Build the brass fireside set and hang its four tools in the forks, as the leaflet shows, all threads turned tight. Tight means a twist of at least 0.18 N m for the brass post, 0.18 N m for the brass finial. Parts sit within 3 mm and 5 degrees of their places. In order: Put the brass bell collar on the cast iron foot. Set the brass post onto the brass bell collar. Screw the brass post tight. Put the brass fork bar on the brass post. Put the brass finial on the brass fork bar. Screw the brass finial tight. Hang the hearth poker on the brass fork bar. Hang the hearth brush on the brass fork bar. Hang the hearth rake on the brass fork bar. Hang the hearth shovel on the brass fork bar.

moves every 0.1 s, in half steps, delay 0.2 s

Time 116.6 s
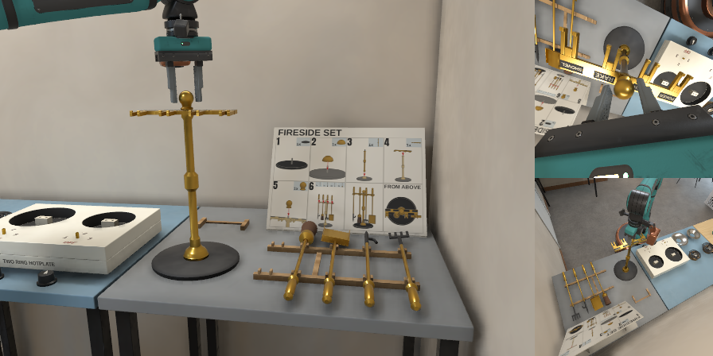C514 R457522497500600501417501444042

R496498498500366500500
R496498498500366500500
R498496499500372500500
R498496499500410500500
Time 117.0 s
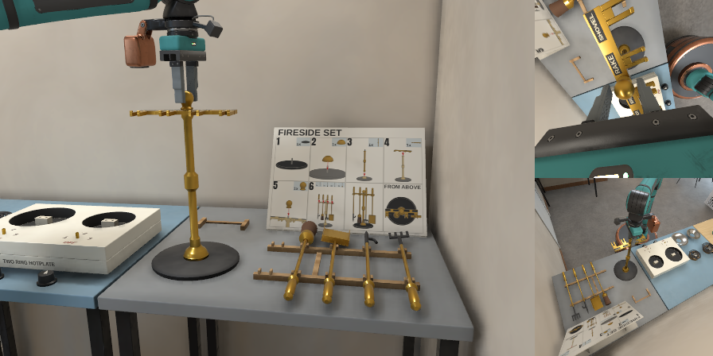C514 R457522497500600501486501401042

R498496499500462500485
R496498498498532499500
R496498498498588499500
R496498498500624500500
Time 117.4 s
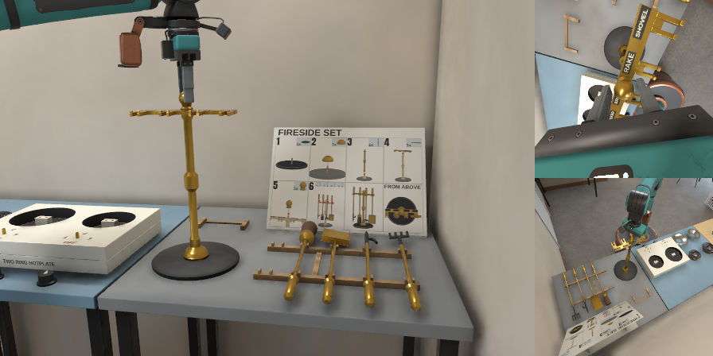C514 R458522497499600501532501405033

R496498500500634500500
R497498501500636500500
R497498501500636500500
R497498501501636498500
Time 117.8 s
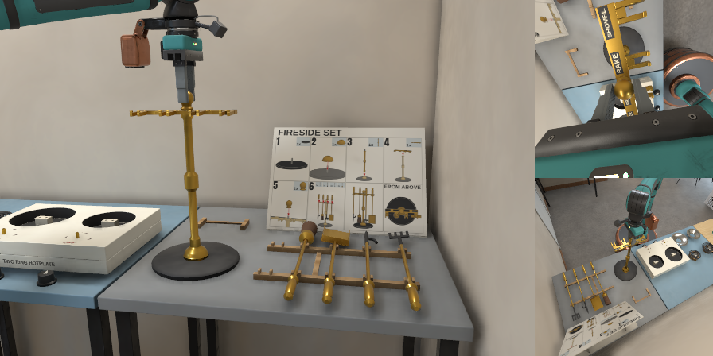C514 R458522497500600500462500407031

R497496501501636498500
R497496501501636498500
R497496501501636498500
R497496501501636498500
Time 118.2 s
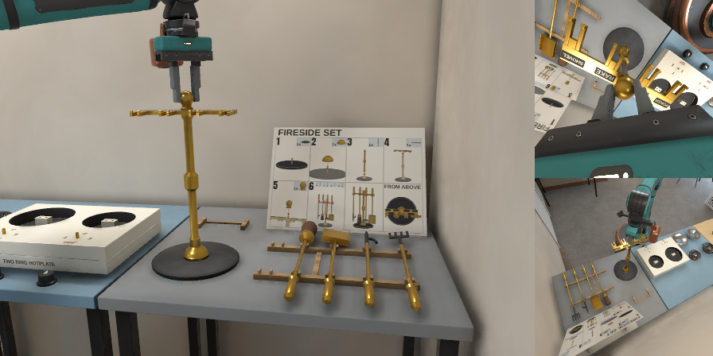C514 R457522497500600500406500466031

R498496499501634498500
R500496500501634498500
R500496500501636498500
R500496500501636498500
